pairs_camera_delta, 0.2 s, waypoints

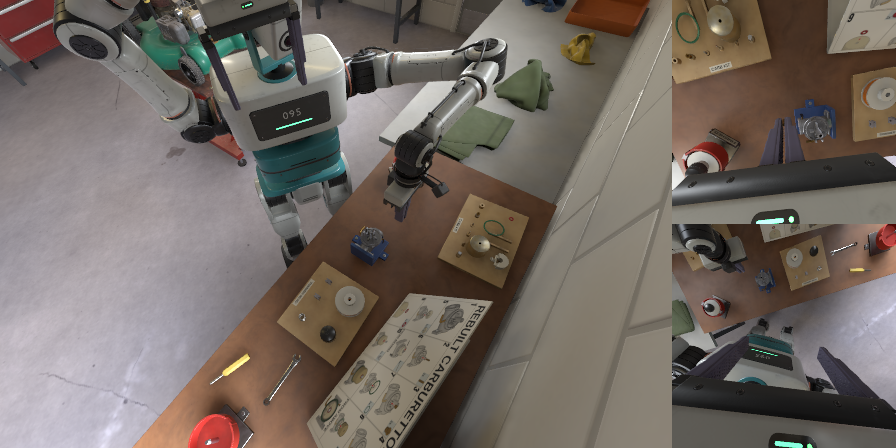R -129 -261 582, 7 51 86, -89 43 -17, 128. L 180 -24 839, 9 50 86, -61 71 -35, 5. Base. Camera 864, -7 -51 -86

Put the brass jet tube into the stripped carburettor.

R: position x=+0 y=+0 z=+0 rotation rx=-0.1 ry=+0.5 rz=+0.5 | L: position x=-51 y=+14 z=-16 rotation rx=-0.6 ry=-0.9 rz=+0.0 grip=-5 | base forward=+0 left=+0 turn_left=+0.0
